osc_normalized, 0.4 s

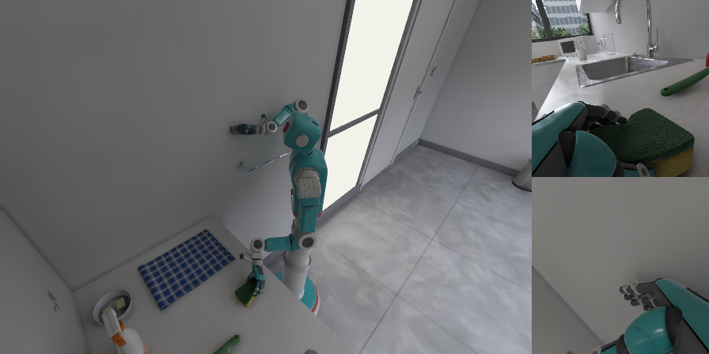R 331 -79 457, 46 88 10, 89 -46 2, 63, tips 10 -8 81, 14 69 82, 3 70 83, -8 70 80, -19 69 68. L 242 398 28, 46 59 -66, 69 -71 -15, 43, tips 11 -2 82, 14 -55 83, 2 -56 83, -9 -58 80, -19 -55 71. Camera 188 877 896, 1 -81 -58, -100 -4 3

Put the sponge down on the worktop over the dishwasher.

[0.005, -0.005, -0.001, 0.000, 0.000, 0.000, -1.00, 0.000, 0.000, 0.000, 0.000, 0.000, 0.000, 0.000, 0.000, 0.000, 0.000, 0.000, 0.000, 0.000, 0.000, 0.000, -0.016, 0.004, -0.025, -0.015, 0.001, 0.000, 0.11, 0.000, 0.000, 0.000, 0.000, 0.000, 0.000, 0.000, 0.000, 0.000, 0.000, 0.000, 0.000, 0.000, 0.000, 0.000]
